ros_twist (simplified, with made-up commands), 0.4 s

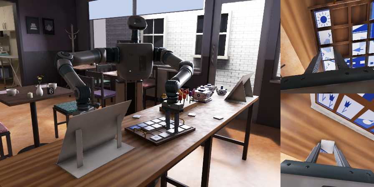R 644 -492 756, 0 0 -100, 74 -67 0, 51. L 744 1 779, 3 3 -100, -93 -35 -4, 51. Base. Camera 1805 -589 1276, -91 33 -23, 34 94 1

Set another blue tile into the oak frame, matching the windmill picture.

right_twist: {linear: {x: 0.000, y: 0.000, z: 0.000}, angular: {x: 0.00, y: 0.00, z: 0.00}}
right_gripper: {position: 0.042}
left_twist: {linear: {x: -0.005, y: -0.014, z: -0.018}, angular: {x: -0.11, y: 0.10, z: -0.02}}
left_gripper: {position: 0.042}
cmd_vel: {linear: {x: 0.000, y: 0.000}, angular: {z: 0.003}}
